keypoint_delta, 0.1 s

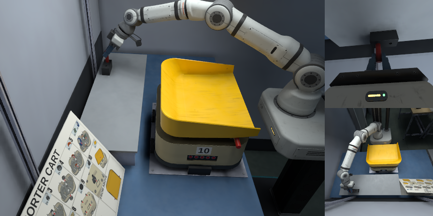R -232 599 1131, -59 80 0, 0 0 -100, 14. Base. Camera 769, 4 63 78, 100 -6 0

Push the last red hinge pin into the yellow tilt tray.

R500494500499501486499501514 B500500500
